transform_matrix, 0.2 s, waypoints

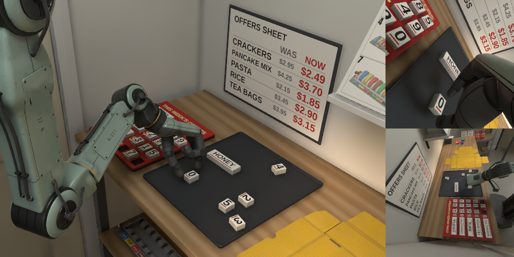R 449 203 48, 14 -39 -91, 95 30 2, 24, tips 19 26 149, 20 86 150, 8 52 89, -13 48 80. Camera 100 -685 775, 32 78 -53, 93 -36 2
matrix: -0.271 0.952 0.140 0.449 0.871 0.305 -0.386 0.203 -0.411 0.017 -0.912 0.048; gripper: 0.024; thumb: 0.019 0.026 0.149; index: 0.020 0.086 0.150; middle: 0.008 0.052 0.089; ring: -0.013 0.048 0.080

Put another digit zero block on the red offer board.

matrix: -0.271 0.952 0.139 0.456 0.871 0.304 -0.386 0.203 -0.410 0.016 -0.912 0.033
